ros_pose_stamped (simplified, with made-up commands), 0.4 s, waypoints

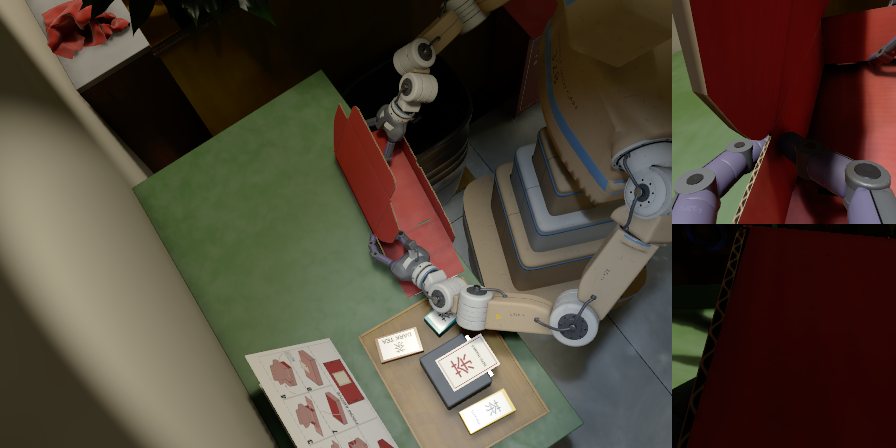R 517 -106 884, 60 17 -78, -27 96 0, 40, tips 0 -29 146, 0 27 146. L 539 125 914, 52 -80 -30, -86 -49 -18, 0, tips 0 4 145, 0 -10 146. Base. Camera 511 689 2549, 7 -35 -93, -97 19 -14
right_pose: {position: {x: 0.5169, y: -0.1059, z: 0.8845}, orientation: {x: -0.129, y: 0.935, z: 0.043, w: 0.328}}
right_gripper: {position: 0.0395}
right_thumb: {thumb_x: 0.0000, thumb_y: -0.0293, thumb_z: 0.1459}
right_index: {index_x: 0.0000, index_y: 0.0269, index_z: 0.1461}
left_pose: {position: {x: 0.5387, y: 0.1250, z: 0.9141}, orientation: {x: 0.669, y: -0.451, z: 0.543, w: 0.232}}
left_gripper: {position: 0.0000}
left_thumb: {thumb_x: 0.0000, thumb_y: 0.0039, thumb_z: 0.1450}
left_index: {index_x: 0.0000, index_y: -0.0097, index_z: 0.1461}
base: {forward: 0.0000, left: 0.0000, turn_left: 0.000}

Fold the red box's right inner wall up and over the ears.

right_pose: {position: {x: 0.5190, y: -0.1092, z: 0.8829}, orientation: {x: -0.129, y: 0.935, z: 0.044, w: 0.329}}
right_gripper: {position: 0.0000}
right_thumb: {thumb_x: 0.0000, thumb_y: 0.0124, thumb_z: 0.1274}
right_index: {index_x: 0.0000, index_y: -0.0182, index_z: 0.1268}
left_pose: {position: {x: 0.5375, y: 0.1252, z: 0.9093}, orientation: {x: 0.672, y: -0.452, z: 0.539, w: 0.232}}
left_thumb: {thumb_x: 0.0000, thumb_y: -0.0133, thumb_z: 0.1357}
left_index: {index_x: 0.0000, index_y: 0.0223, index_z: 0.1261}
